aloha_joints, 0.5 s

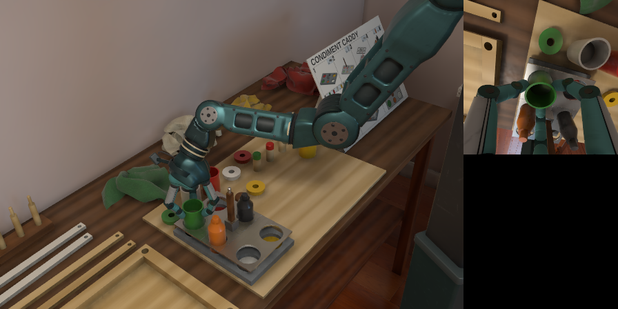R joints -51 23 71 32 -68 123, 335 405 97, 2 1 -100, 22 -98 -1, 45, tips 0 -32 151, 27 15 151, -26 15 151. Torso joints 815. Base. Camera -532 614 887, 76 -28 -59, -37 -93 -5
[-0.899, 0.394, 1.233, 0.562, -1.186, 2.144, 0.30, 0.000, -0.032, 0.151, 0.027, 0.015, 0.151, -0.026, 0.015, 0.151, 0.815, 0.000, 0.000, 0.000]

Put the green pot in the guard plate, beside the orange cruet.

[-0.899, 0.405, 1.126, 0.586, -1.104, 2.086, 0.20, 0.000, -0.008, 0.141, -0.001, -0.004, 0.135, 0.001, 0.000, 0.138, 0.815, 0.000, 0.000, 0.000]
